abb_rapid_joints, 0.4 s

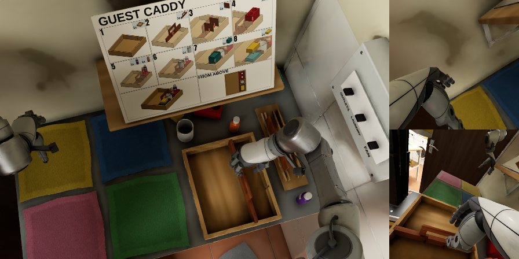R joints 28 99 -66 74 -28 73 70, 415 -600 1005, -13 4 -99, 29 96 0, 30, tips 15 27 134, 25 74 135, 7 74 135, -11 74 131. L joints 112 28 -108 81 -99 54 -96, 673 -53 1100, 0 0 -100, -100 0 0, 104, tips 9 10 133, 25 -112 135, 6 -113 135, -11 -113 131. Torso joints 809. Base. Camera 229 -355 2083, 32 -12 -94, -32 -95 1
T_ROB_R: MoveAbsJ [27.6,98.9,-65.6,74.0,-28.5,72.8,69.7], vmax, fine, tool0;
T_ROB_R: g_MoveTo 30.2;
T_ROB_R: Set_thumb [14.7,27.5,134.4];
T_ROB_R: Set_index [24.9,73.8,135.5];
T_ROB_R: Set_middle [6.7,74.0,135.0];
T_ROB_R: Set_ring [-11.2,74.0,131.4];
T_ROB_L: MoveAbsJ [112.4,28.3,-108.3,81.4,-99.4,54.0,-95.8], vmax, fine, tool0;
T_ROB_L: g_MoveTo 103.7;
T_ROB_L: Set_thumb [8.8,9.9,133.1];
T_ROB_L: Set_index [24.9,-112.5,134.8];
T_ROB_L: Set_middle [6.4,-112.5,135.3];
T_ROB_L: Set_ring [-11.4,-113.3,131.3];
Set_torso [809.4];
Set_base [0.0,0.0,0.0];

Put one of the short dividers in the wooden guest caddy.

T_ROB_R: MoveAbsJ [22.9,102.6,-65.8,77.8,-19.1,62.0,76.9], vmax, fine, tool0;
T_ROB_R: g_MoveTo 29.8;
T_ROB_R: Set_thumb [14.9,27.5,134.4];
T_ROB_R: Set_index [24.8,73.2,134.7];
T_ROB_R: Set_middle [6.3,73.7,135.0];
T_ROB_R: Set_ring [-11.1,74.2,131.5];
